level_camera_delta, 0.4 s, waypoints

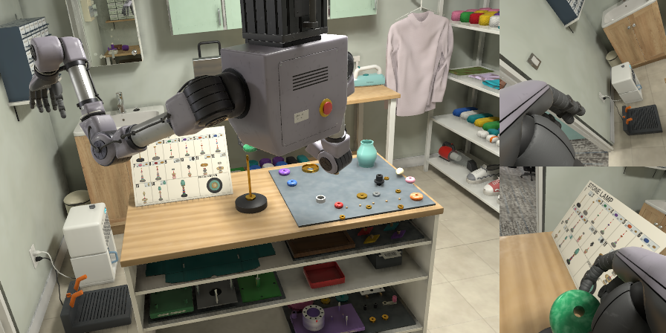R -45 650 1638, -18 93 -33, -82 5 57, 36, tips 15 11 115, 24 80 116, 5 44 63, -12 42 56, -28 40 51. L -629 366 1350, 0 100 0, 63 0 -77, 96, tips 15 12 123, 26 -105 124, 5 -106 125, -16 -106 122, -40 -102 103. Base. Camera 901, -3 41 91, 100 8 0

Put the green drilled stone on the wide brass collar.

R484511492500496500485t501508499i500493499m500500500r500500500l500500501 L500501500500500500500 B500500500
